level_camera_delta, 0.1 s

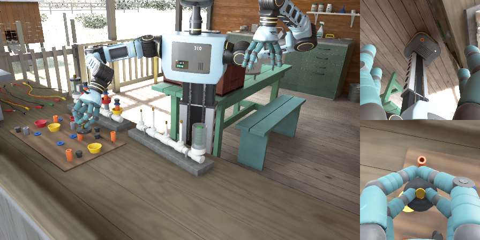R -371 447 969, -30 76 -58, -89 -1 46, 0, tips 18 -9 128, 19 4 127, -19 13 130, -19 -13 130. L 311 210 1017, 0 100 0, -93 0 -38, 112, tips 19 66 131, 19 -66 131, -19 -66 131, -19 66 131. Base. Camera 1465, 1 40 92, 100 -3 0

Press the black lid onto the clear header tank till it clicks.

R570483478500489499500t500497501i500504502m500495498r500505498 L500500500500500500500 B500500500
